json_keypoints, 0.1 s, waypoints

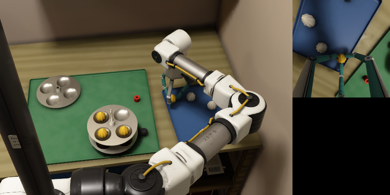R 619 -371 29, 0 0 -100, -10 100 0, 29, tips 0 -20 199, 18 10 199, -19 11 199. Base. Camera -328 -182 1164, 64 -6 -76, -8 -100 1
{"arm": {"points": [619.3, -370.7, 148.8, 621.8, -395.2, 28.8, 616.9, -346.2, 28.8], "thumb": [0.0, -20.4, 199.3], "index": [18.1, 10.4, 199.0], "middle": [-18.8, 11.4, 199.1]}, "base": [0.0, 0.0, 0.000]}

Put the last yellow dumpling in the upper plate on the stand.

{"arm": {"points": [582.3, -309.3, 201.1, 583.5, -326.3, 81.1, 580.3, -291.3, 81.2], "thumb": [0.0, -14.6, 197.5], "index": [12.6, 6.9, 197.5], "middle": [-12.3, 7.2, 197.1]}, "base": [0.1, 0.2, 0.000]}
